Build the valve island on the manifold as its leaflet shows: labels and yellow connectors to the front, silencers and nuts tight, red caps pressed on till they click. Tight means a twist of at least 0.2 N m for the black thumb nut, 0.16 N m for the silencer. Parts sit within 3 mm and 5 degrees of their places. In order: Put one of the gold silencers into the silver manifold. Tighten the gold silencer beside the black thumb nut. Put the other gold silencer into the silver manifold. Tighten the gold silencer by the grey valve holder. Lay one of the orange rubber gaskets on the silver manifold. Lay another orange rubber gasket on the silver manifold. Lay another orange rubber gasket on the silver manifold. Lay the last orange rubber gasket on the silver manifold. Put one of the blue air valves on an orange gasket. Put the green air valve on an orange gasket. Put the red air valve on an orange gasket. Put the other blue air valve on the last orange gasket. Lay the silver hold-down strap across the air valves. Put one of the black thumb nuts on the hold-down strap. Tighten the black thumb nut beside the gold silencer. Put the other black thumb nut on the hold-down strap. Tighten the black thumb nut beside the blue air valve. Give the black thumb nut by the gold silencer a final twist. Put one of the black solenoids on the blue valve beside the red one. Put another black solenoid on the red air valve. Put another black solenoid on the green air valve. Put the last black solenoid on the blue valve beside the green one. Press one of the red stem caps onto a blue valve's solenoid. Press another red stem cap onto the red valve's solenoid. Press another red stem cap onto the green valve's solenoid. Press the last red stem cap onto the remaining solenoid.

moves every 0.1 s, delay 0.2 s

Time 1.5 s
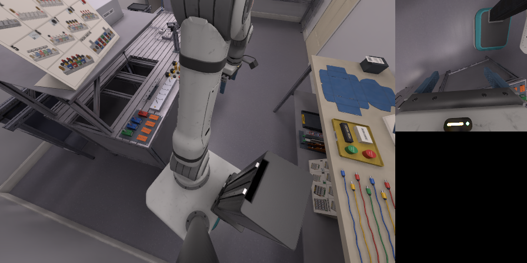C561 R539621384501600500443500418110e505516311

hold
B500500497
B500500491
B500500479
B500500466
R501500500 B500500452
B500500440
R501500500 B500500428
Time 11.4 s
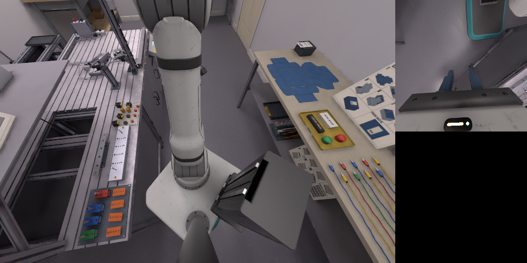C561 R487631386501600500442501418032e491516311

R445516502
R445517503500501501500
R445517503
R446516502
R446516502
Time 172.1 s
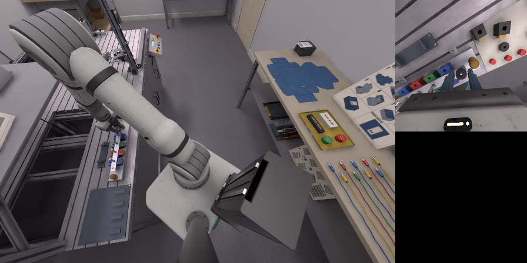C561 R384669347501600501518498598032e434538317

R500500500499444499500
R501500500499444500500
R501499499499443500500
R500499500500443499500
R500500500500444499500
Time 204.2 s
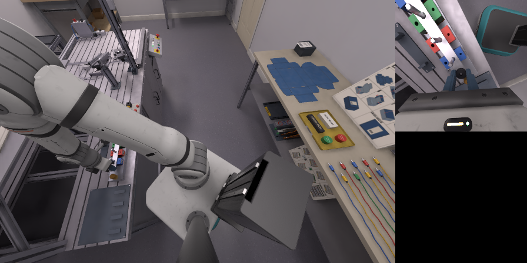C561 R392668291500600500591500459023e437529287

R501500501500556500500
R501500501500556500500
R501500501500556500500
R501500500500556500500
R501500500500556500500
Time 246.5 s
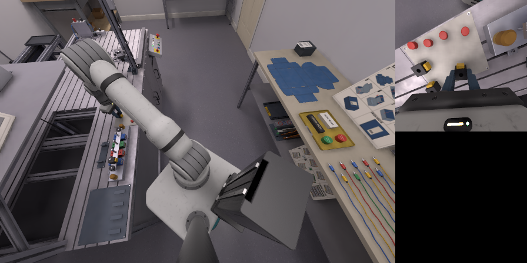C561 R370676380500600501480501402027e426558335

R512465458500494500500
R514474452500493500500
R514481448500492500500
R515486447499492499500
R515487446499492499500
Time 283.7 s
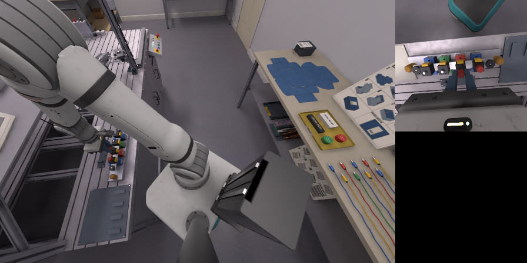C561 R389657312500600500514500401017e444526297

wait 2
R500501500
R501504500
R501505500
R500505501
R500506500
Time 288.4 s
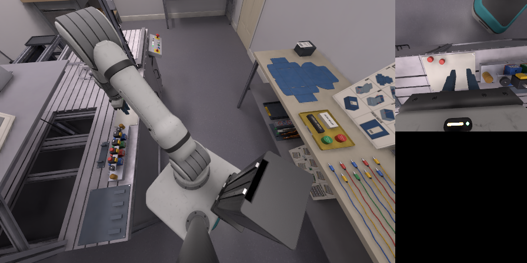C561 R391665377500600500514499401025e439543334

R500516515
R500511507
R500507502
R500504500
hold
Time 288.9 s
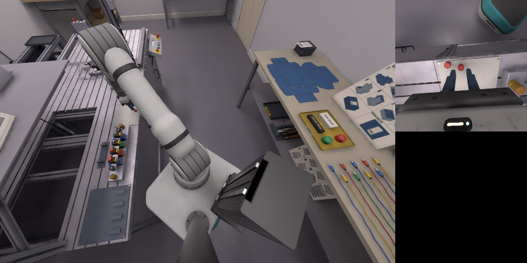C561 R392675394500600500514500401025e437553343

hold
hold
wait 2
R501508500
R501515500
R500516500
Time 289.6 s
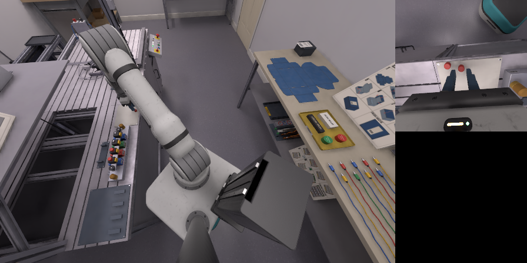C561 R392677394500600500514500401025e437554344

R500512500
R500508499
R500505500
hold
hold
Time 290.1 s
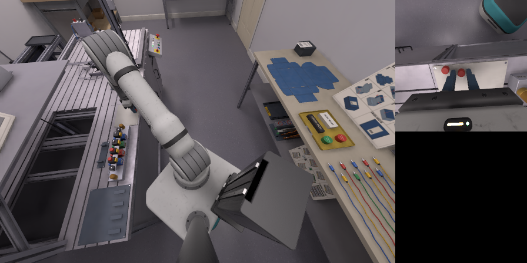C561 R392683394500600500514500401025e435558346

R501499499500500500475
hold
hold
hold
hold
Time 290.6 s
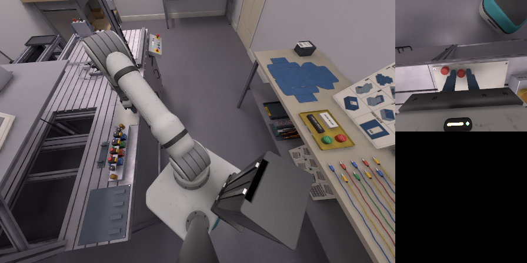C561 R392684394500600500514500401020e435558346

hold
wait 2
R500492497
R500484492
R499477479
R498474465
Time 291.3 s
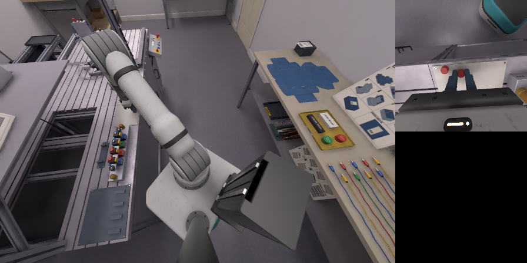C561 R392682393500600500514500401017e435557345

R496475456
R497477452
R497479451
R497479451
R497479451
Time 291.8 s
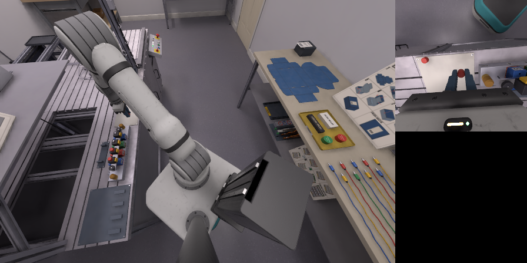C561 R391669373500600501514501401017e438544332

R497479451
R497480450
R497481450
R497483450
R497487452
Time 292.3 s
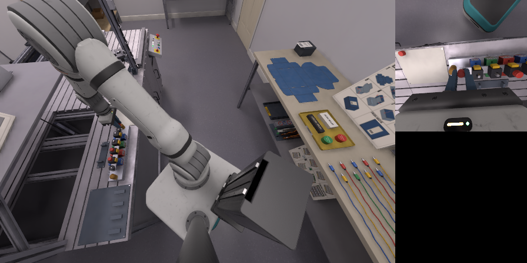C561 R389659346500600501514501401017e441532316

R497495460
R498503471
R499507484
R499508493
R500506498
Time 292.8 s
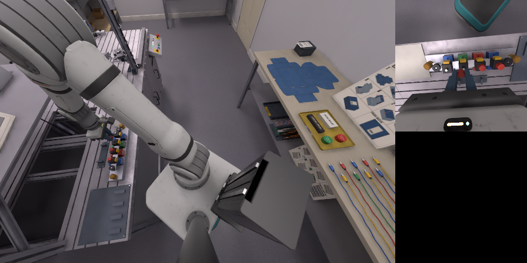C561 R387655326500600501515501401017e444527303

R500504500
hold
hold
hold
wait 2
R500502500
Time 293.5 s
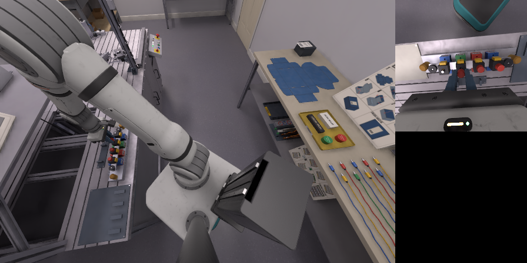C561 R387658325500600500514500401017e442528303

R500504500
R501505499
R501505499
R500506500
R500508500
R500507500
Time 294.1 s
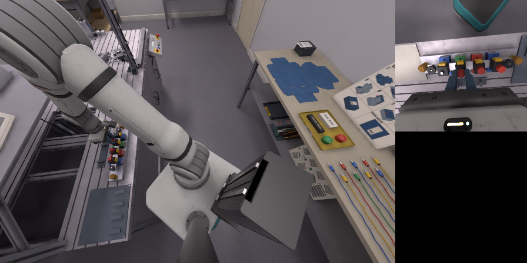C561 R387660325500600500514500401017e441528304

R500505500
hold
hold
R500501500
R500499500
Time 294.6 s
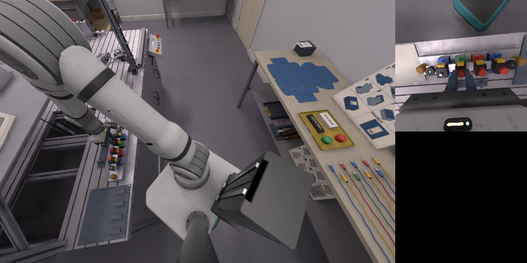C561 R387662325500600500514500401017e439530304

R500498500
hold
hold
R500500500
hold
R500501500
R500501500500500500515
R500501500500500500507
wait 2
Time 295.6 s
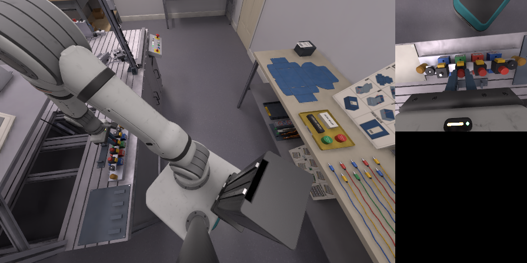C561 R387662325500600500514500401020e439530304

hold
hold
R500491500
R500482503
R501479512
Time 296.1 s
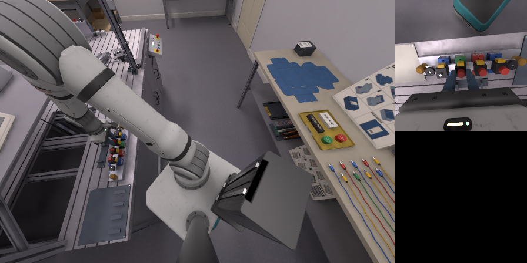C561 R387662325500600500514500401024e439530304

R503484523
R503495537
R503504547
R504511552
R504513553
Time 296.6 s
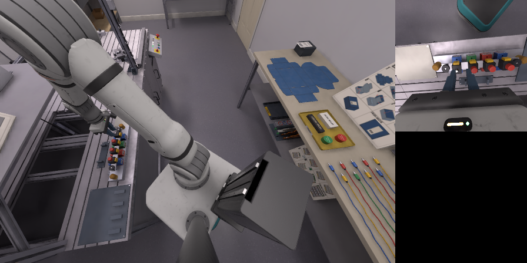C561 R388655337500600500514500401024e444527307

R504513553
R504513553
R504514553
R504514552
R504513552
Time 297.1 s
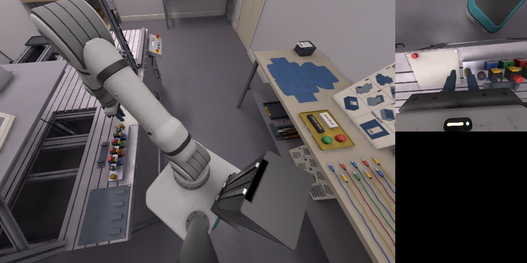C561 R390661362500600500514500401024e441535323

R504513552
R504514552
R504515549
R503516540
R502515528
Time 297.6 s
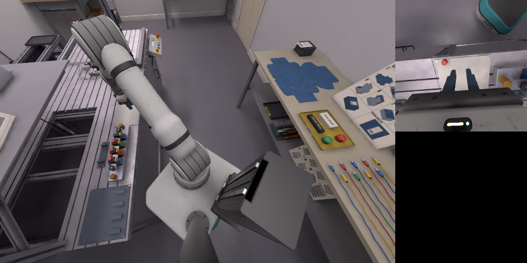C561 R392668390500600500514500401024e439548339

R501513516
R501510507
R500506502
R500503500
hold
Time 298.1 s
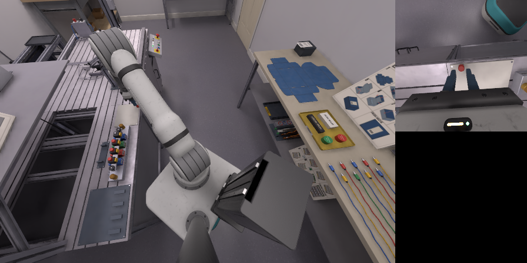C561 R394676403500600500515500401024e438557348

hold
R500500499
hold
R500500500
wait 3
R500508500
R500515500
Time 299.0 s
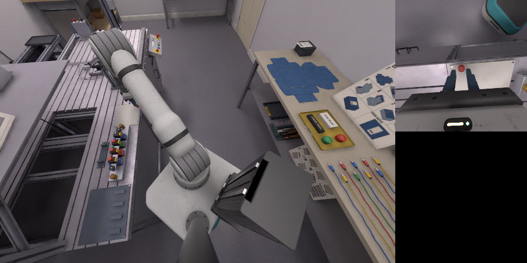C561 R393677403500600500514500401024e438558348

R500516500
R500512500
R501507499
R500504500
R500502500
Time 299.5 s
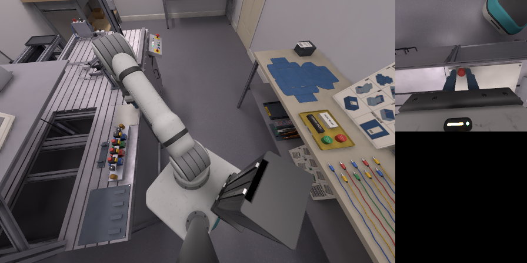C561 R393683403500600500514500401024e437561350

hold
R500500500500500500476
hold
hold
hold
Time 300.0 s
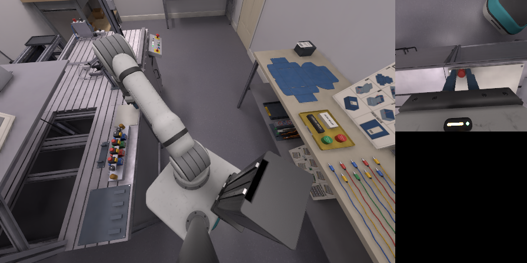C561 R393684403500600500514500401023e436562350

hold
hold
R500491496
R499482489
R498475474
R496474460
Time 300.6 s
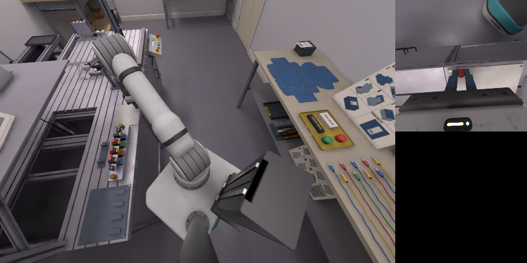C561 R393683403500600500514500401017e437561350

R494475451
R494477447
R494479446
R494480446
R494480447
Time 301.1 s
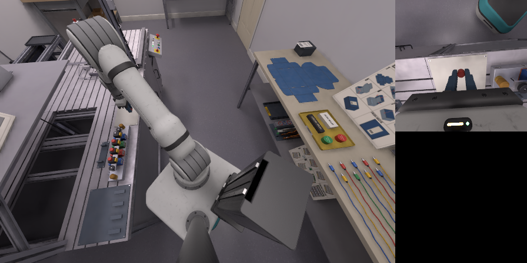C561 R391670382500600501514501401017e438546336

R494479447
R494479447
R494481448
R494487454
R495493463
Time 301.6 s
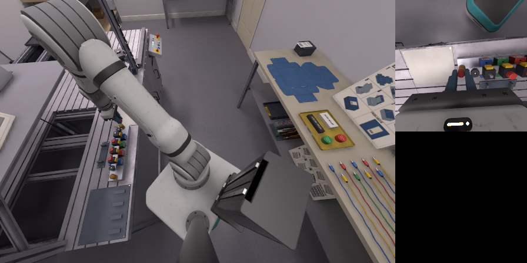C561 R387659354500600501514501401017e441533318

R497500477
R499505488
R500506496
R499504499
R500502500
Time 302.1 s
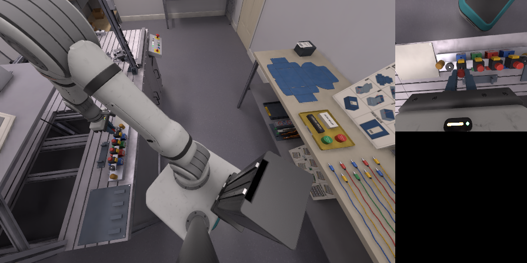C561 R385657337500600501514501401017e441530309

hold
hold
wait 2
R500502500
R500504500
R500505500
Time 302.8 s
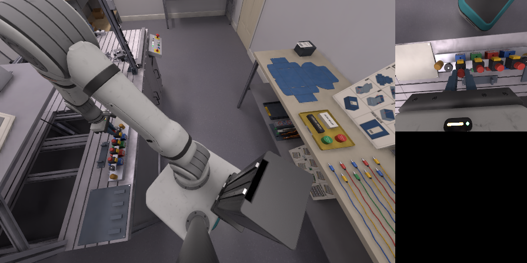C561 R385658337500600500514500401017e441530309

R500505500
R500506500
R500507500
R500506500
R501505500
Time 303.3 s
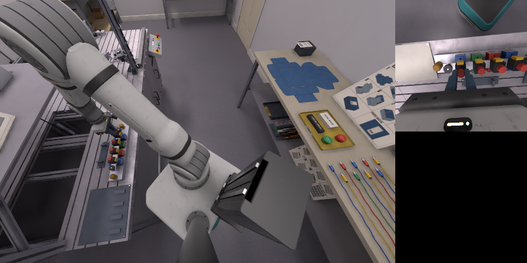C561 R385661337500600500514500401017e439531310

hold
R500503500
hold
hold
R500501500
R500499500
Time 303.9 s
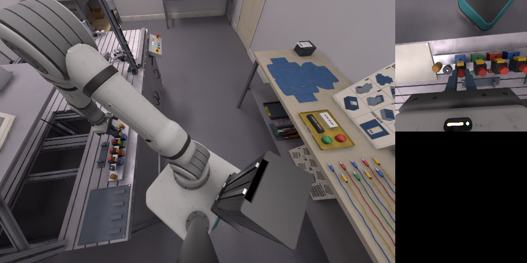C561 R385662337500600500514500401017e438532311

R500498500
hold
hold
R500499500
R500501500
hold
R500501500500500500514
R500501500500500500507
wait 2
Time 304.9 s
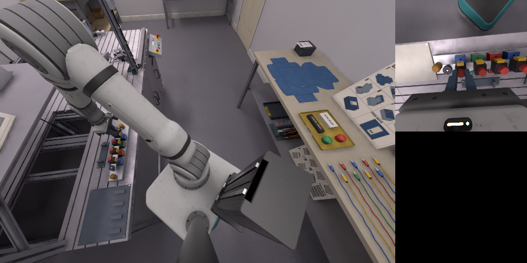C561 R385662337500600500514500401017e438532311

hold
hold
R500490500
R500478500
R501462499
R500451499500500500536
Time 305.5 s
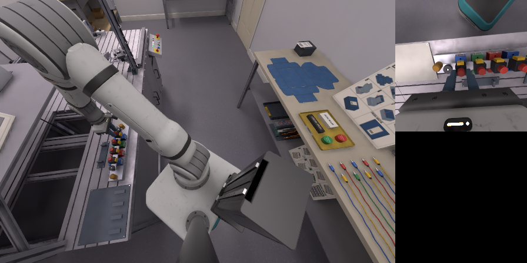C561 R385660337500600500514500401024e439532310

R501445500
R503445499
R507448497
R512453495
R518467493
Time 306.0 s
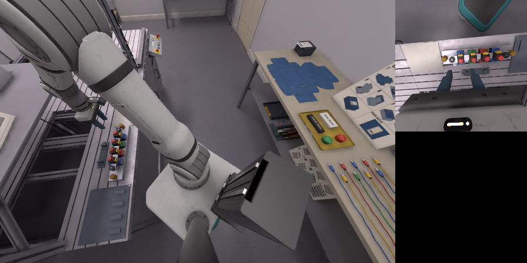C561 R386633337500600501514501401046e453522303

R521481492
R517493493
R511499496
R505503498
R502503499
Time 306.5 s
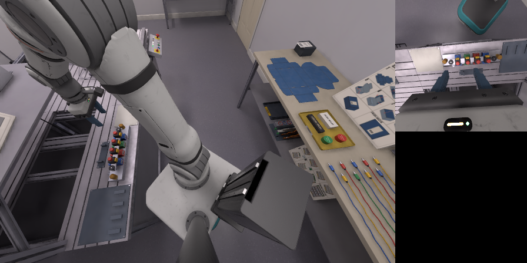C561 R394621334500600501514501401060e466516297

hold
R500501500
hold
hold
hold
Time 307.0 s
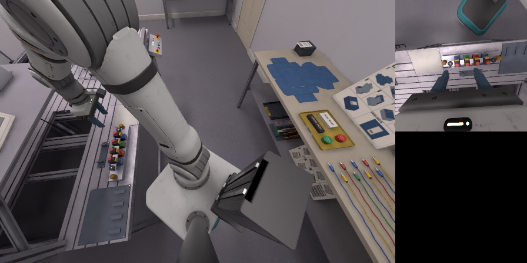C561 R396622333500600500514500401060e467516297

hold
hold
hold
hold
hold
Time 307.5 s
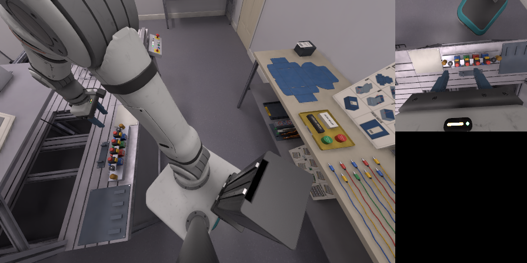C561 R396622333500600500514500401060e467516297

hold
hold
hold
hold
hold
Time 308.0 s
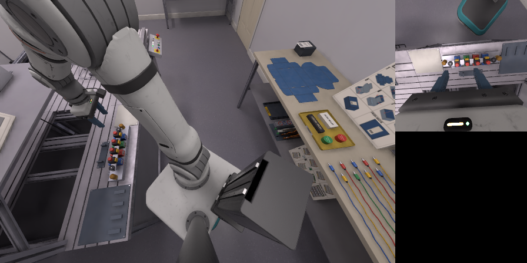C561 R396622333500600500514500401060e467516297

done
